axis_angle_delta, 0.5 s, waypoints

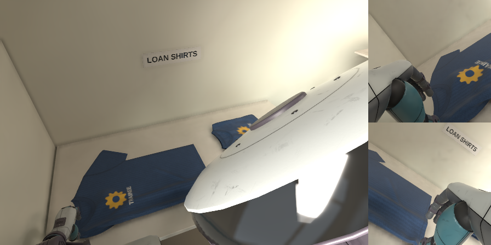R 507 -191 108, 31 0 -95, 95 -1 31, 43, tips 21 26 153, 30 90 155, 6 90 155. L 510 408 108, 30 0 -95, -95 1 -30, 43, tips 21 -26 153, 29 -90 155, 6 -90 155. Base. Camera -43 155 959, 74 -26 -62, -34 -94 -1

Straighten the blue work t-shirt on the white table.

right position: 7.1 -0.1 4.3; rotation: -0.02 1.00 0.05 7.4; gripper: 5.1; thumb: 0.0 -0.3 0.0; index: 0.0 0.3 -0.1; middle: 0.0 0.4 0.0
left position: 7.1 -0.3 3.9; rotation: -0.01 1.00 0.01 7.5; gripper: 5.2; thumb: 0.0 0.4 0.0; index: 0.0 -0.4 0.0; middle: 0.0 -0.4 0.0
base: 0.0 0.0 0.0
